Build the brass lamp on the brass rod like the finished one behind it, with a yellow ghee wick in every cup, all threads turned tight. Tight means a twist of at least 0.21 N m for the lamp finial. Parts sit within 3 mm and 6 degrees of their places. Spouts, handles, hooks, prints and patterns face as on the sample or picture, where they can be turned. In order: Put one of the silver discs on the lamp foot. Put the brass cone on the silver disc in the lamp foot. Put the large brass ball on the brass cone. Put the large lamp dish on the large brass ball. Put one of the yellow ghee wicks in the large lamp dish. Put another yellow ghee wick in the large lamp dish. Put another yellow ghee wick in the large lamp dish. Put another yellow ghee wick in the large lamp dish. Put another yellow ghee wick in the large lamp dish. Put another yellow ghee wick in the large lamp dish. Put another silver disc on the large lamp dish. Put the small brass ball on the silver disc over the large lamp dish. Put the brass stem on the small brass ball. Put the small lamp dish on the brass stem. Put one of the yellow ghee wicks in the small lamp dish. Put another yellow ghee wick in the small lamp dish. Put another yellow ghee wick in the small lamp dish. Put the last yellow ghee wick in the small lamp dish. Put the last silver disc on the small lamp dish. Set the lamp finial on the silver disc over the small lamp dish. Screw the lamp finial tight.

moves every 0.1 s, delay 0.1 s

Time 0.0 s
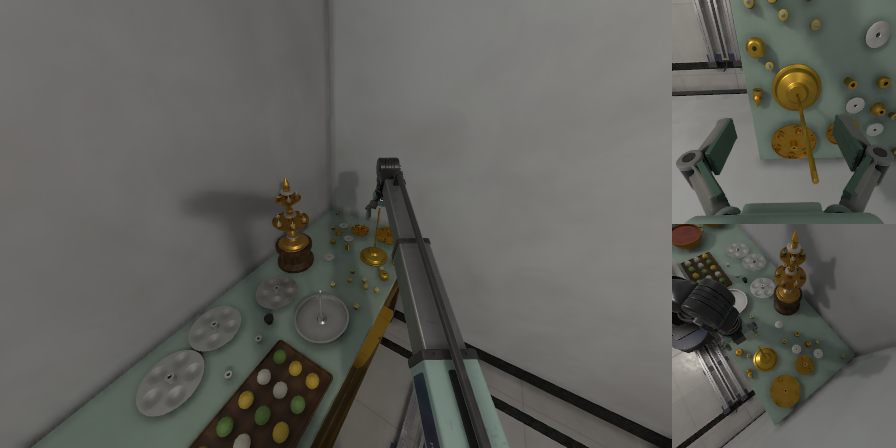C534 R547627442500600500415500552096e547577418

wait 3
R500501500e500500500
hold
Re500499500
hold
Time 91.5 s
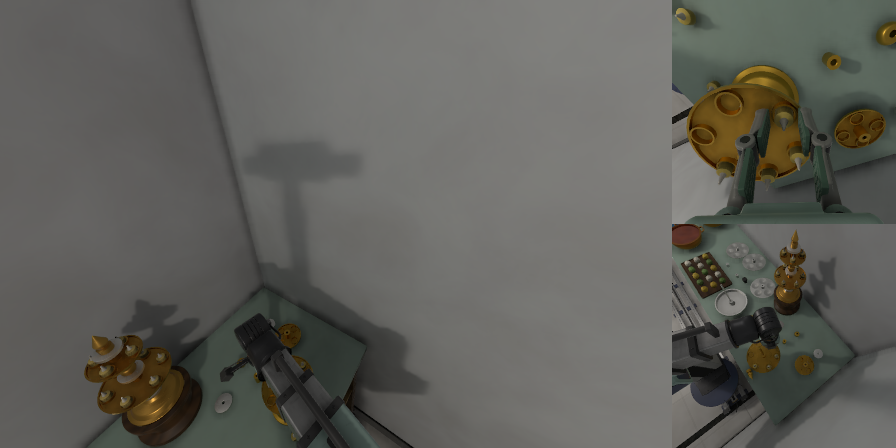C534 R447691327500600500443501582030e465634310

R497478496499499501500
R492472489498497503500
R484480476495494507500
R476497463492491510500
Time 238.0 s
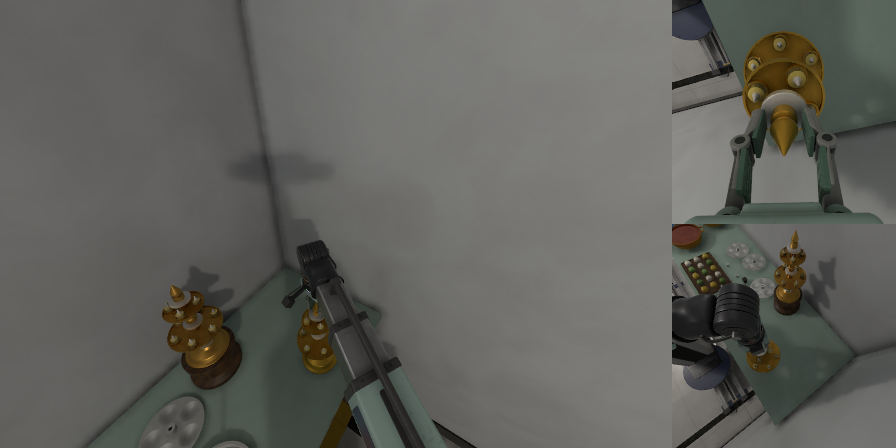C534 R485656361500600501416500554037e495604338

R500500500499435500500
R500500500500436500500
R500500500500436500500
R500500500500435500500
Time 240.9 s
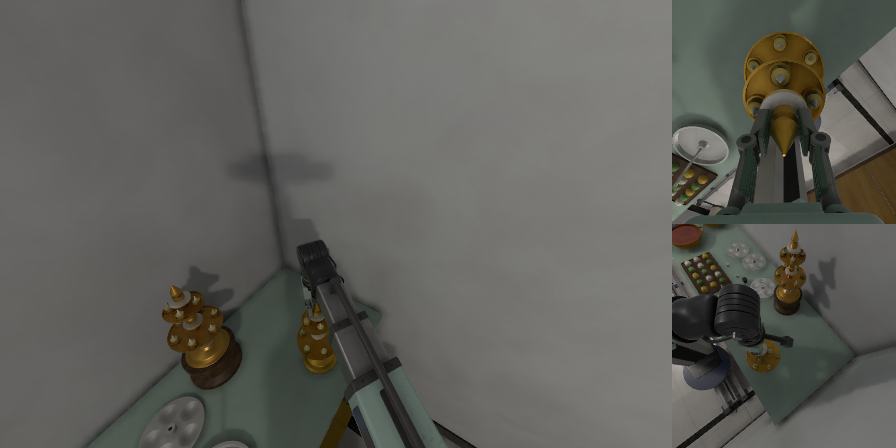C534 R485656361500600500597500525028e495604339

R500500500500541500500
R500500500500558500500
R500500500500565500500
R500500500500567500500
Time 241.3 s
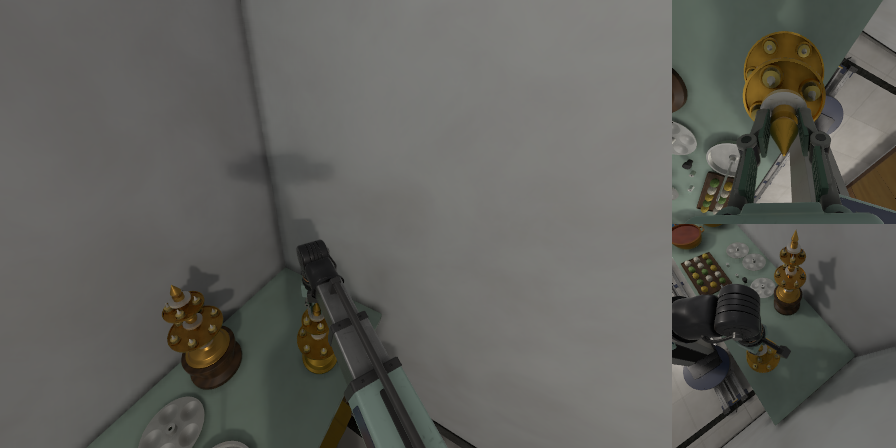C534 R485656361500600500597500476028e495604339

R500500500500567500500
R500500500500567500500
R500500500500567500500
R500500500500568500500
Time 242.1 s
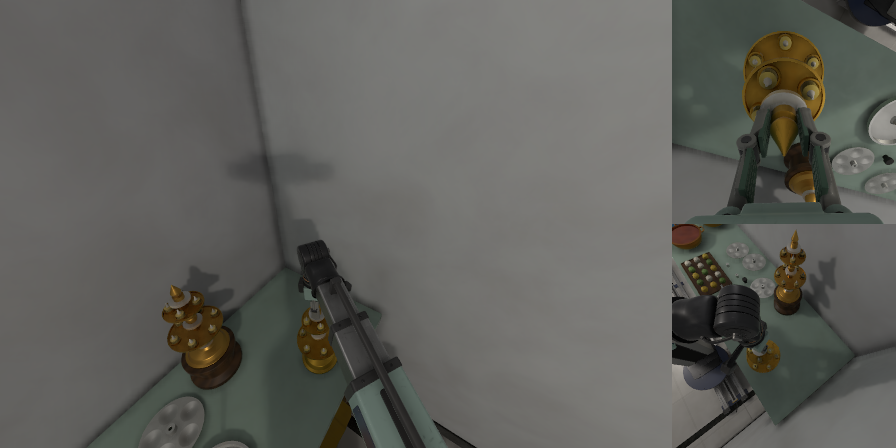C534 R485656361500600500469500405028e495604339

R500500500500568500500
R500500500500568500500
R500500500500568500500
R500500500500567500500
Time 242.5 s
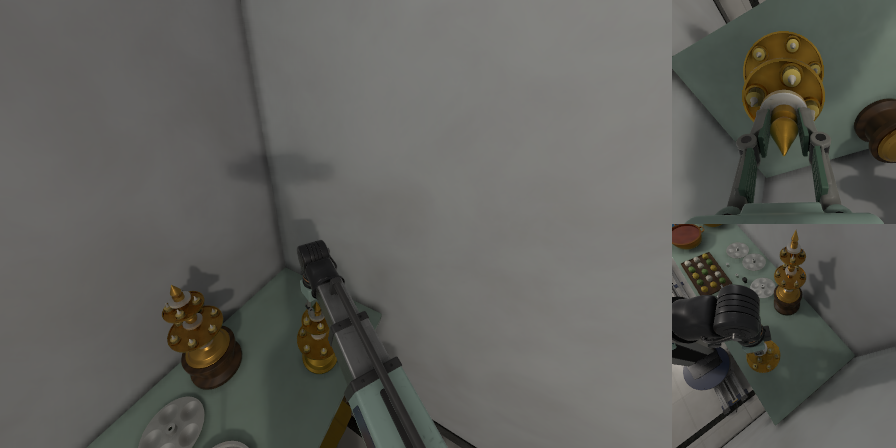C534 R485656361500600500409500457028e495604338

R500500500500567500500
R500500500500558500500
R500500500500547500500
R500500500500538500500
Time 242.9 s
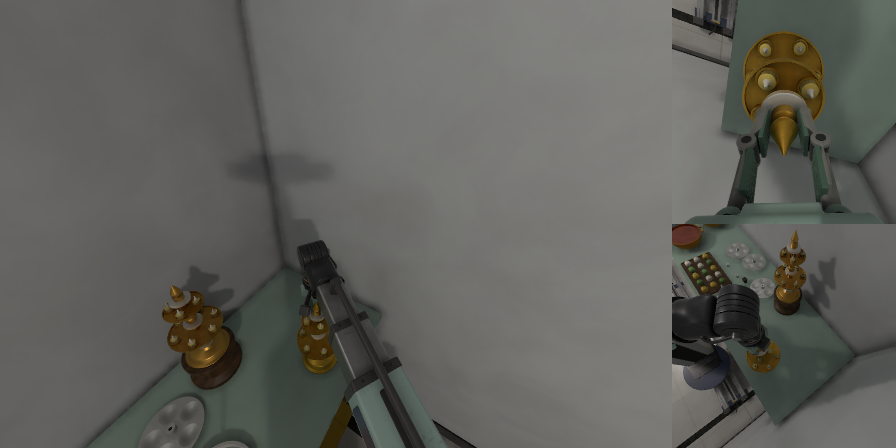C534 R485656361500600500403500525028e495604338

R500500500500534500500
R500500500500533500500
R500500500500533500500
R500500500500533500500
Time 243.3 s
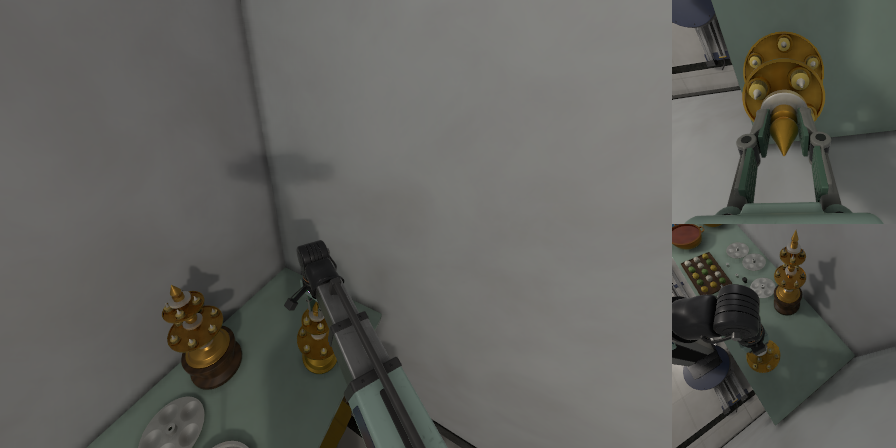C534 R485656361500600500423500564028e495604338

R500500500500533500500
R500500500500527500500
R500500500500520500500
R500500500500514500500
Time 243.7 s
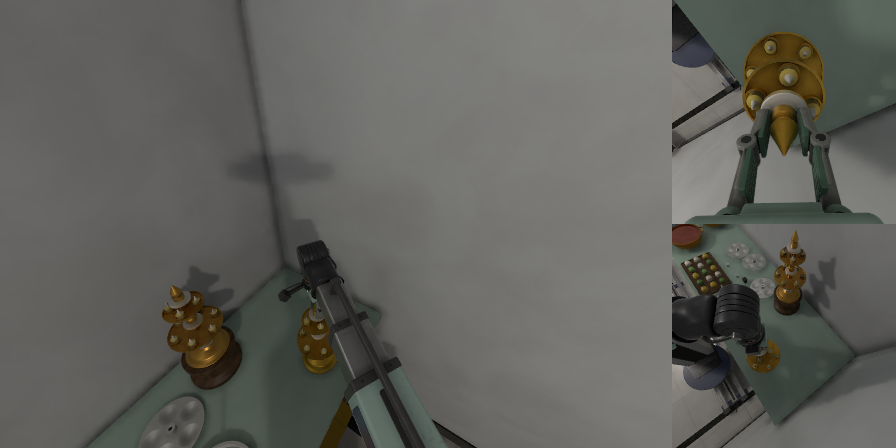C534 R485656361500600500455500589028e495604338

R500500500500498500500
hold
hold
hold
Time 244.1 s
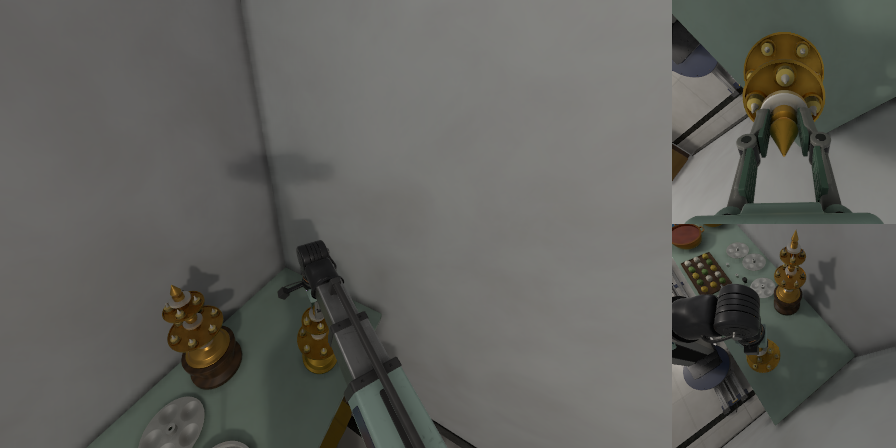C534 R485656361500600500457500590028e495604338

hold
R500500500500509500500
R500500500500518500500
R500500500500518500500
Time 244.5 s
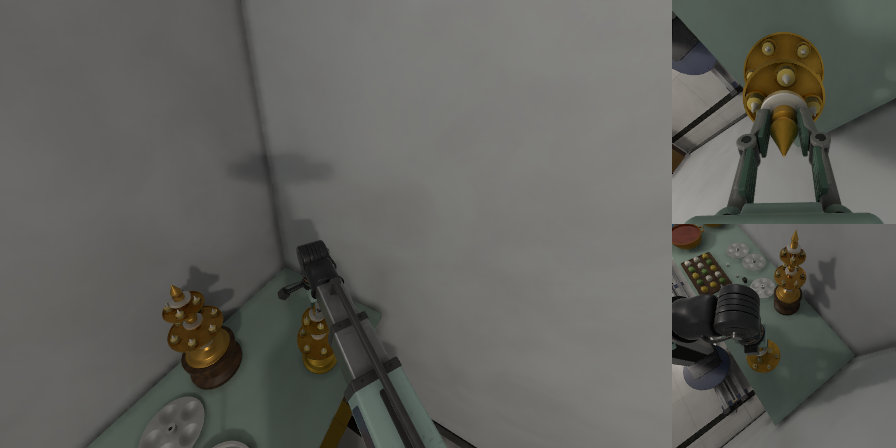C534 R485656361500600500460500592028e495604338

R500500500
hold
hold
hold
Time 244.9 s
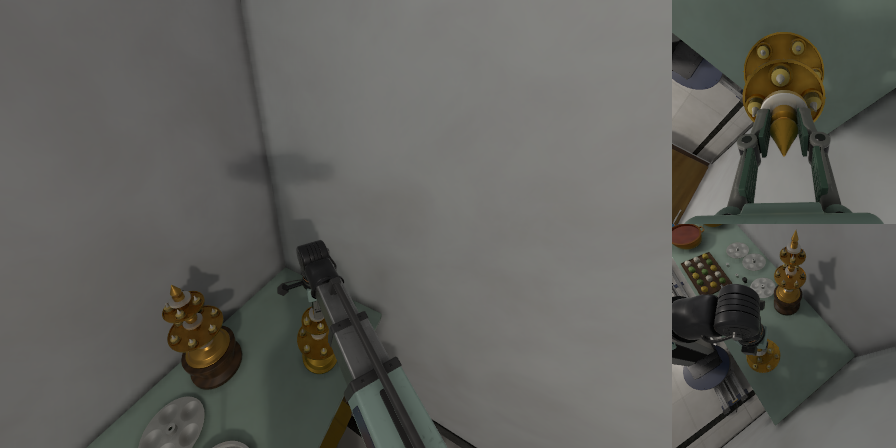C534 R485656361500600500473500596027e495604338

R500500500500500500510
hold
hold
hold
R500500500500488500500
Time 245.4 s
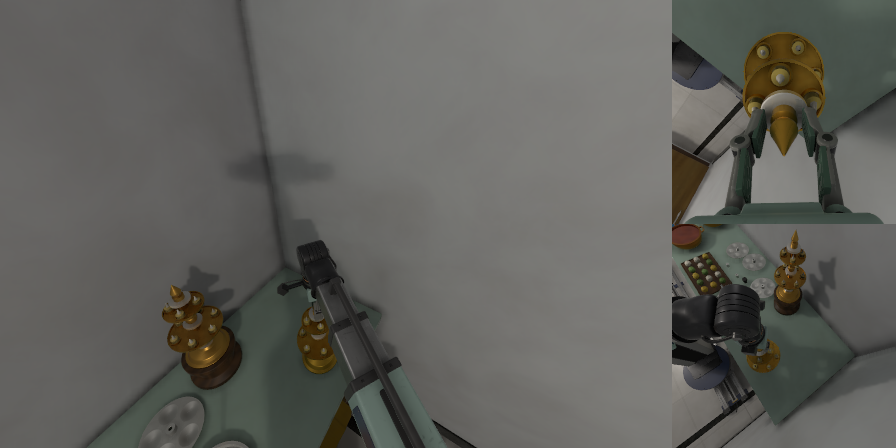C534 R485656361500600500473500596037e495604338

R500500500500467500500
R500500500500448500500
R500500500500438500500
R500500500500435500500
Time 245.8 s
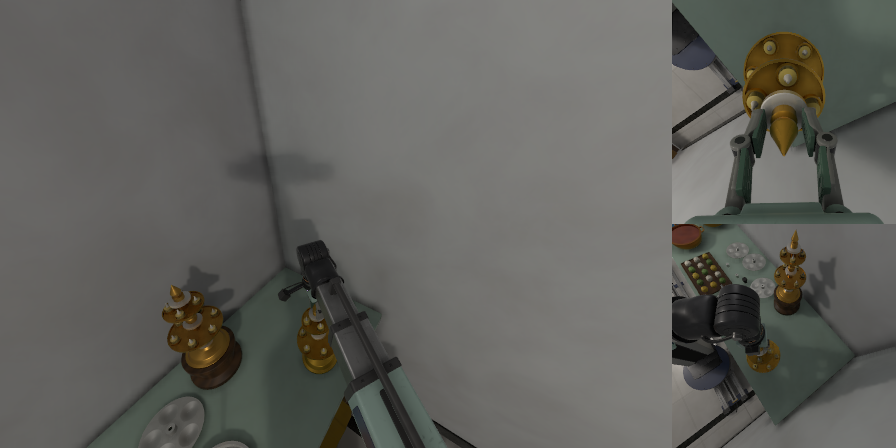C534 R485656361500600500444500583037e495604338

R500500500500434500500
R500500500500434500500
R500500500500434500500
R500500500500435500500
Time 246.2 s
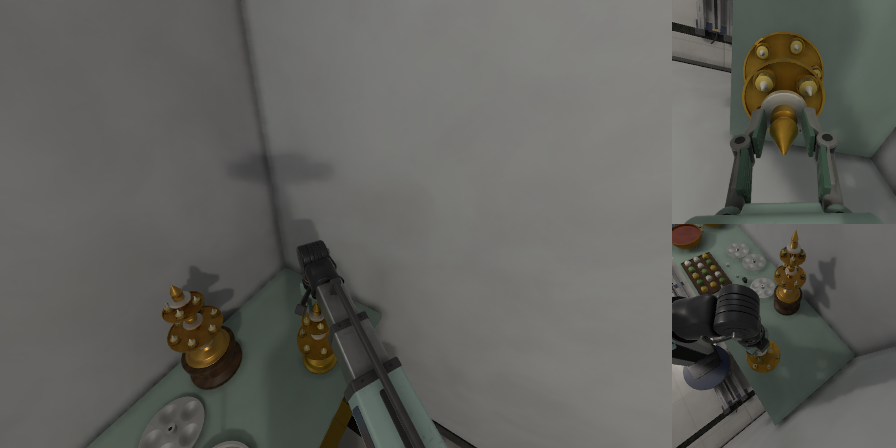C534 R485656361500600500400500508037e495604338

R500500500500435500500
R500500500500446500500
R500500500500467500500
hold
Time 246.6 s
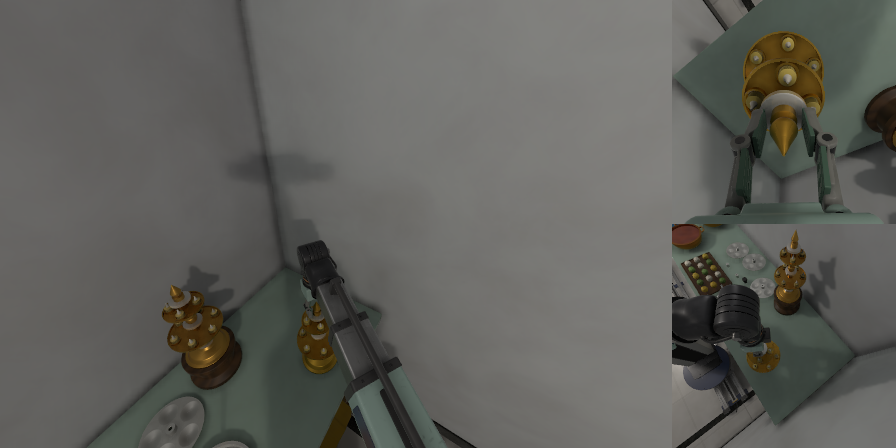C534 R485656361500600500420500440037e495604338

hold
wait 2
R500500500500500500462
hold
hold
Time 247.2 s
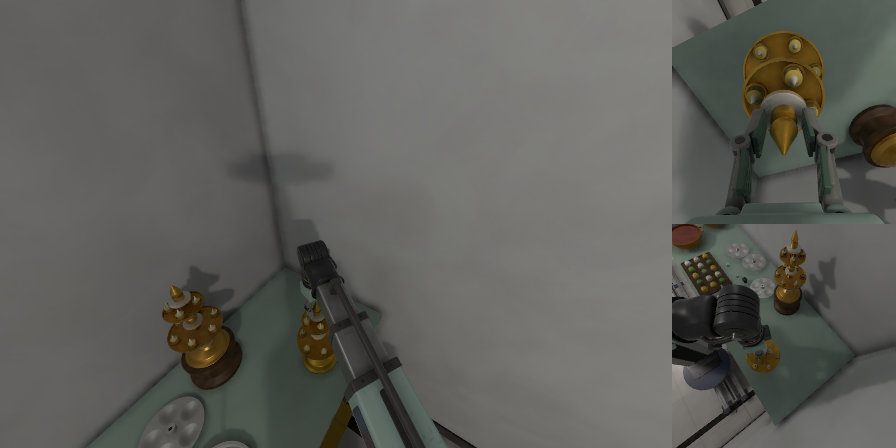C534 R485656361500600500424500435037e495604338

hold
hold
hold
R500500500500506500500
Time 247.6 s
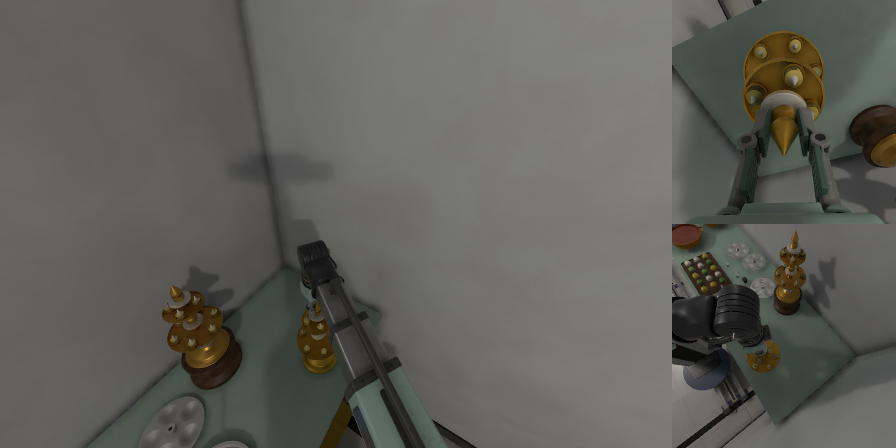C534 R485656361500600500424500435028e495604338

R500500500500516500500
R500500500500525500500
R500500500500499500500
hold
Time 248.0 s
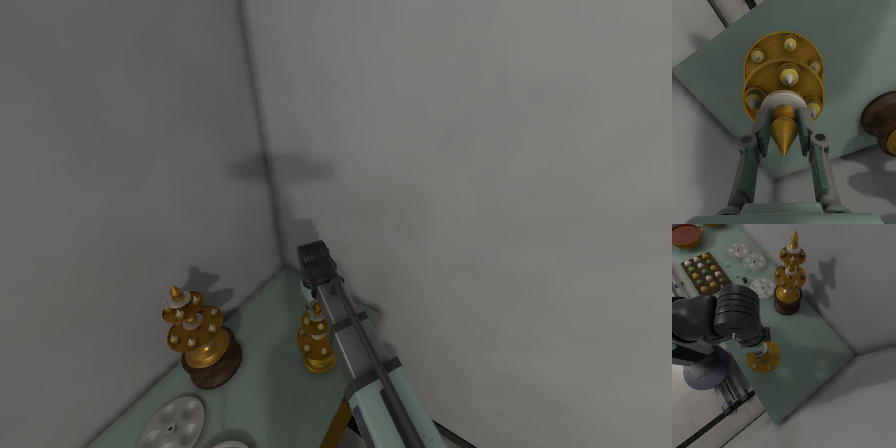C534 R485656361500600500414500449028e495604338

hold
hold
hold
R500500500500506500500
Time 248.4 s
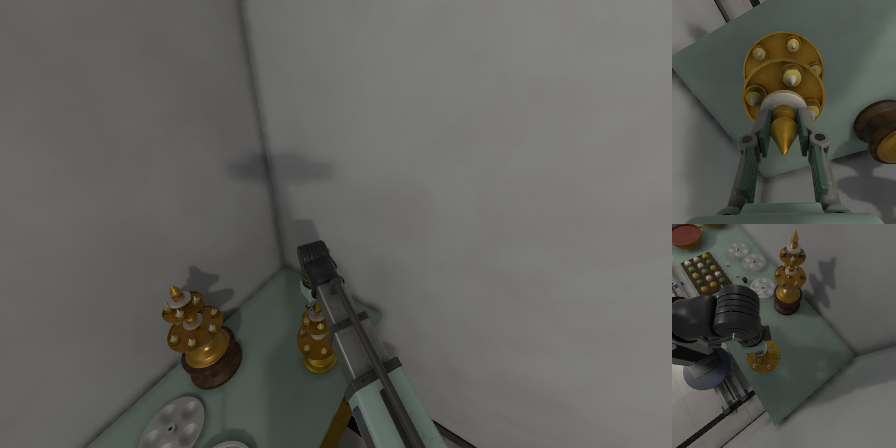C534 R485656361500600500421500439027e495604338

R500500500500511500500
hold
R500500500500506500500
hold
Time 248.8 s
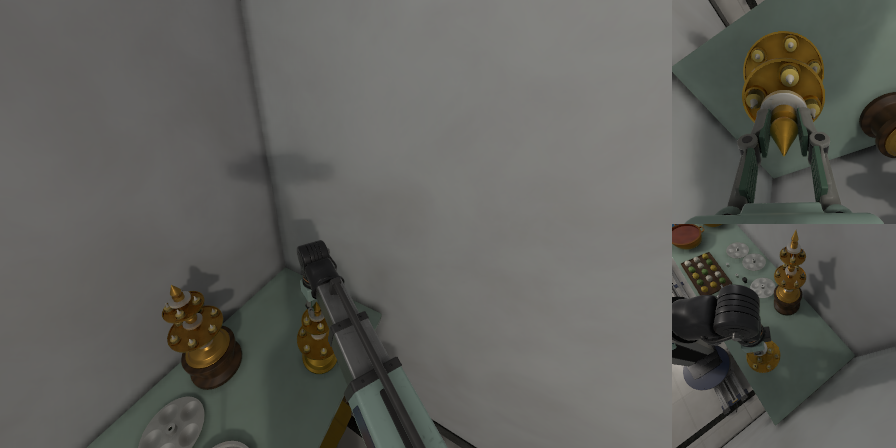C534 R485656361500600500416500446027e495604338

hold
hold
R500500500500502500533
hold
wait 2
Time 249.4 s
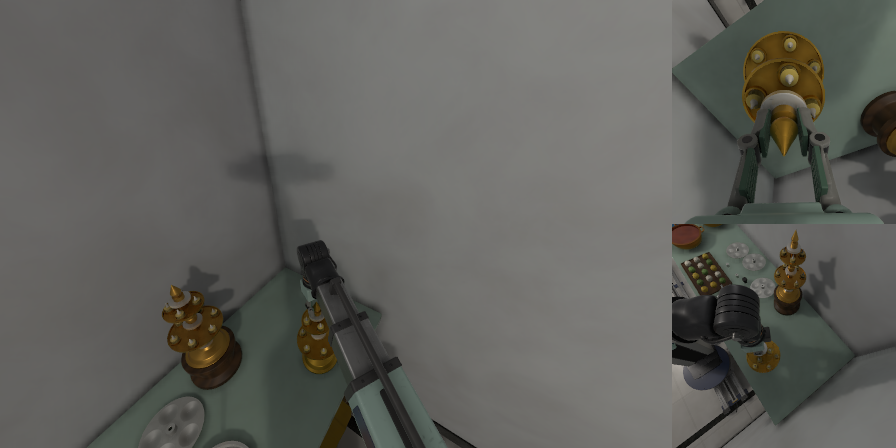C534 R485656361500600500415500447027e495604338

hold
hold
R500496500
R500490500
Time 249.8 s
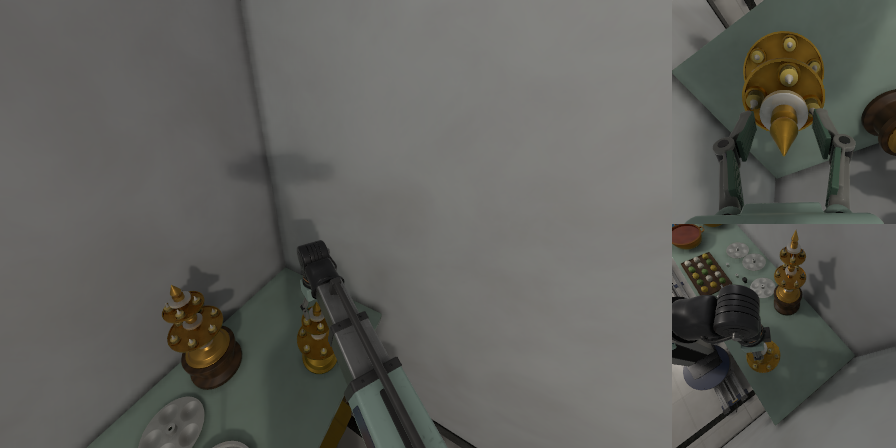C534 R485656361500600500415500448060e495604338

R500480500
R500469500
R500462500
R500459500
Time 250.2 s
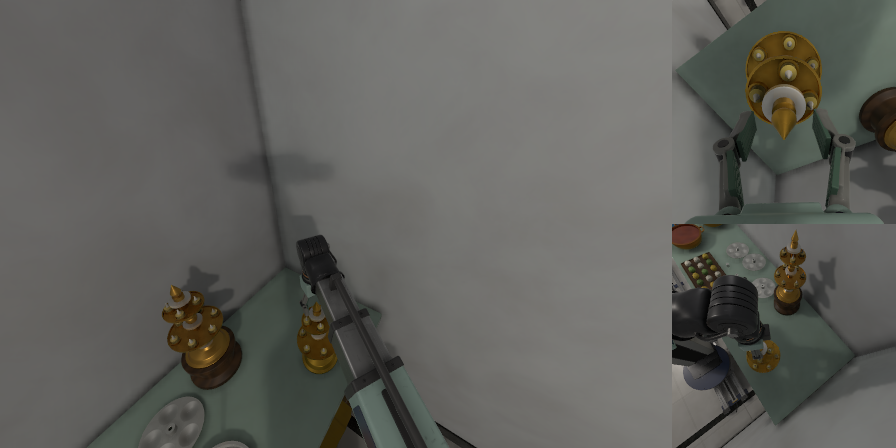C534 R485650361500600500415500448060e495599339

R500464500
R500472500
R500483500
R500492500
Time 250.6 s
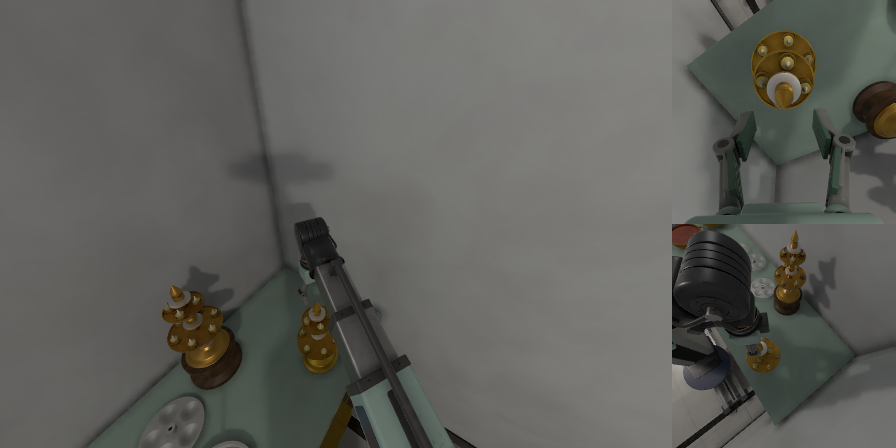C534 R485636361500600500415500448060e495587339

hold
hold
hold
hold
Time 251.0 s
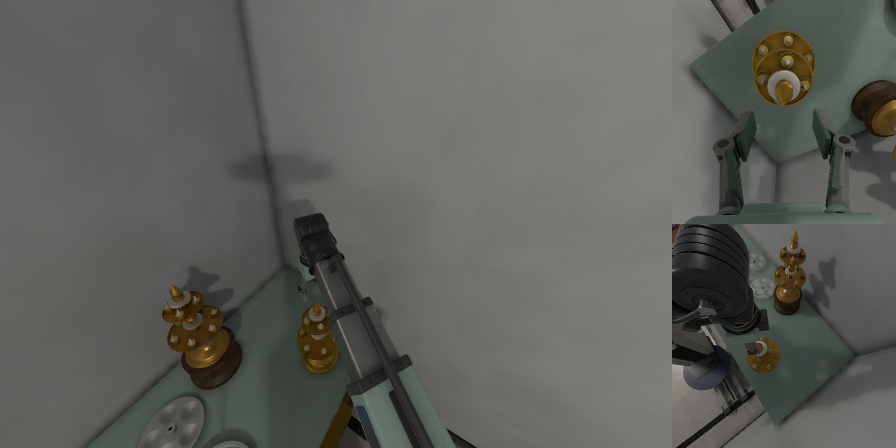C534 R485635361500600500415500448060e495586339

hold
hold
hold
hold
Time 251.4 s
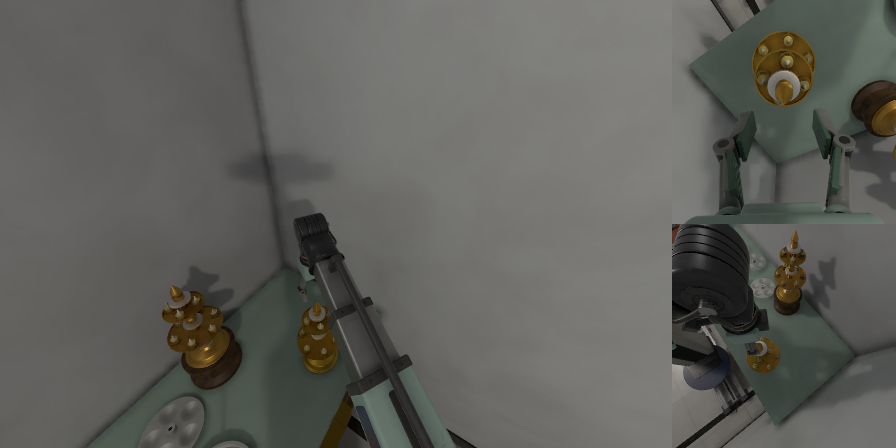C534 R485635361500600500415500448060e495586339

hold
hold
hold
hold
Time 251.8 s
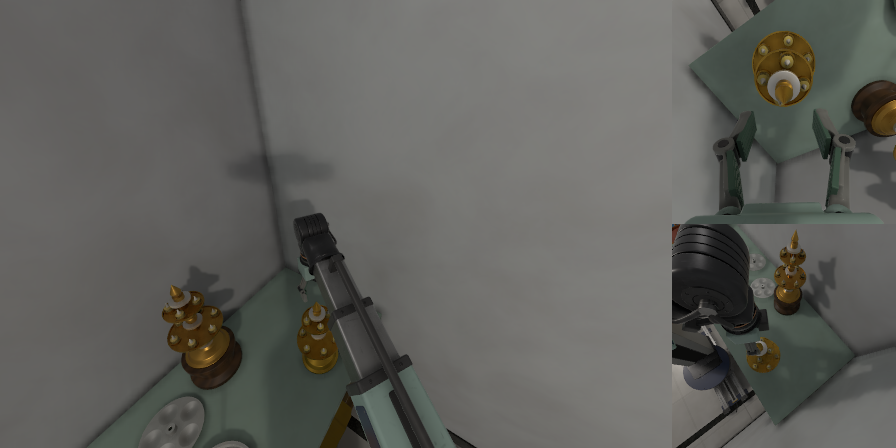C534 R485635361500600500415500448060e495586339

done
